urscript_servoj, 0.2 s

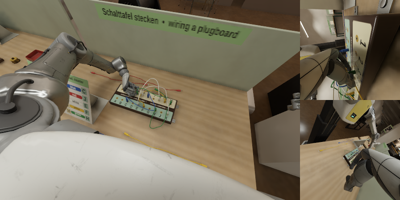R joints 48 103 -60 104 -38 71 69, 445 -399 1151, 19 6 -98, -32 95 0, 12, tips 16 31 122, 18 71 124, 7 47 80, -11 44 72. L joints 64 50 -122 58 -10 87 -42, 509 249 852, -2 -85 -53, 100 -2 -1, 2, tips 17 -37 122, 19 -61 123, 7 -49 67, -11 -47 61. Torso joints 815. Base. Head 19 59. Camera 119 21 1498, 48 17 -86, 32 -95 0
servoj([0.8332, 1.8040, -1.0458, 1.8218, -0.6698, 1.2446, 1.2012]) # right
rq_move(225) # right
set_thumb([0.016, 0.031, 0.122]) # right
set_index([0.018, 0.071, 0.124]) # right
set_middle([0.007, 0.047, 0.080]) # right
set_ring([-0.011, 0.044, 0.072]) # right
servoj([1.1142, 0.8714, -2.1307, 1.0104, -0.1801, 1.5117, -0.7367]) # left
rq_move(250) # left
set_thumb([0.017, -0.037, 0.122]) # left
set_index([0.019, -0.061, 0.123]) # left
set_middle([0.007, -0.049, 0.067]) # left
set_ring([-0.011, -0.047, 0.061]) # left
set_torso([0.815])
set_base([0.000, 0.000, 0.0000])
set_head([0.3304, 1.0305])

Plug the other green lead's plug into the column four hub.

set_thumb([0.017, 0.031, 0.122]) # right
set_index([0.017, 0.071, 0.123]) # right
servoj([1.1136, 0.8701, -2.1302, 1.0113, -0.1799, 1.5102, -0.7367]) # left
rq_move(243) # left
set_thumb([0.017, -0.035, 0.122]) # left
set_index([0.019, -0.065, 0.123]) # left
set_middle([0.007, -0.048, 0.068]) # left
set_base([0.000, 0.000, 0.0001])
